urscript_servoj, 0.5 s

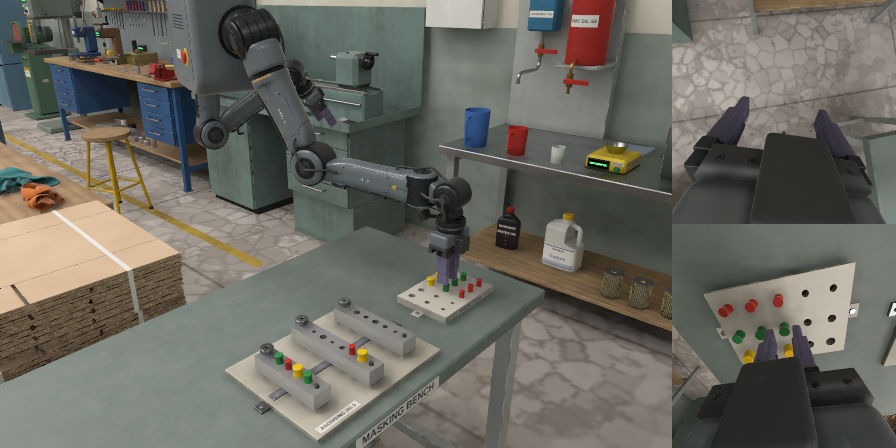R joints 14 16 49 69 13 -90 7, 346 -655 877, 0 0 -100, -95 -32 0, 25. L joints -9 -5 4 135 -45 -92 39, 430 202 1084, 57 0 -82, 0 -100 0, 94. Torso joints 577. Base. Camera -405 -1616 1526, 40 83 -39, 90 -44 -2
servoj([0.2361, 0.2839, 0.8600, 1.2107, 0.2268, -1.5761, 0.1194]) # right
rq_move(187) # right
servoj([-0.1619, -0.0927, 0.0716, 2.3600, -0.7857, -1.6014, 0.6720]) # left
rq_move(0) # left
set_torso([0.577])
set_base([0.000, 0.000, 0.0000])

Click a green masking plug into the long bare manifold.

servoj([0.2395, 0.2810, 0.8669, 1.1908, 0.2235, -1.5533, 0.1167]) # right
servoj([-0.1620, -0.0937, 0.0723, 2.3601, -0.7856, -1.6015, 0.6706]) # left
